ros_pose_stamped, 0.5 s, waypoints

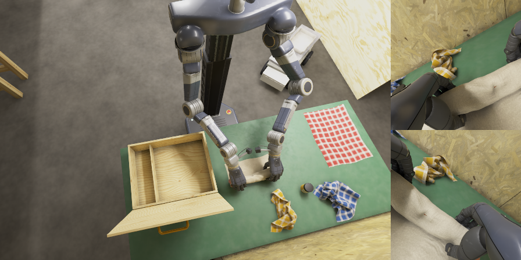R 648 -66 871, 14 12 -98, 98 10 15, 32, tips 15 23 125, 21 70 125, 4 70 125, -12 70 121, -27 72 110. L 644 92 872, 15 -17 -97, -99 -5 -14, 33, tips 15 -23 124, 21 -71 125, 4 -71 125, -12 -71 122, -28 -73 109. Base. Camera 774 -347 2060, -38 9 -92, 23 97 0
right_pose: {position: {x: 0.6475, y: -0.0661, z: 0.8714}, orientation: {x: 0.663, y: 0.743, z: 0.093, w: 0.013}}
right_gripper: {position: 0.0318}
right_thumb: {thumb_x: 0.0149, thumb_y: 0.0233, thumb_z: 0.1246}
right_index: {index_x: 0.0206, index_y: 0.0701, index_z: 0.1252}
right_middle: {middle_x: 0.0041, middle_y: 0.0702, middle_z: 0.1253}
right_ring: {ring_x: -0.0123, ring_y: 0.0701, ring_z: 0.1214}
right_little: {little_x: -0.0274, little_y: 0.0716, little_z: 0.1095}
left_pose: {position: {x: 0.6438, y: 0.0917, z: 0.8723}, orientation: {x: 0.717, y: -0.687, z: 0.114, w: 0.009}}
left_gripper: {position: 0.0332}
left_thumb: {thumb_x: 0.0148, thumb_y: -0.0229, thumb_z: 0.1241}
left_index: {index_x: 0.0212, index_y: -0.0709, index_z: 0.1251}
left_middle: {middle_x: 0.0037, middle_y: -0.0714, middle_z: 0.1253}
left_ring: {ring_x: -0.0121, ring_y: -0.0713, ring_z: 0.1215}
left_little: {little_x: -0.0280, little_y: -0.0732, little_z: 0.1093}
base: {forward: 0.0000, left: 0.0000, turn_left: 0.000}

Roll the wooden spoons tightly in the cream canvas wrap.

right_pose: {position: {x: 0.6383, y: -0.0657, z: 0.8759}, orientation: {x: 0.666, y: 0.731, z: 0.139, w: 0.059}}
right_gripper: {position: 0.0387}
right_thumb: {thumb_x: 0.0148, thumb_y: 0.0199, thumb_z: 0.1246}
right_index: {index_x: 0.0206, index_y: 0.0740, index_z: 0.1253}
right_middle: {middle_x: 0.0041, middle_y: 0.0741, middle_z: 0.1254}
right_ring: {ring_x: -0.0121, ring_y: 0.0737, ring_z: 0.1216}
right_little: {little_x: -0.0275, little_y: 0.0769, little_z: 0.1088}
left_pose: {position: {x: 0.6345, y: 0.0911, z: 0.8759}, orientation: {x: 0.706, y: -0.690, z: 0.158, w: -0.041}}
left_gripper: {position: 0.0401}
left_thumb: {thumb_x: 0.0147, thumb_y: -0.0184, thumb_z: 0.1240}
left_index: {index_x: 0.0212, index_y: -0.0746, index_z: 0.1255}
left_middle: {middle_x: 0.0036, middle_y: -0.0750, middle_z: 0.1253}
left_ring: {ring_x: -0.0121, ring_y: -0.0755, ring_z: 0.1215}
left_little: {little_x: -0.0270, little_y: -0.0773, little_z: 0.1093}
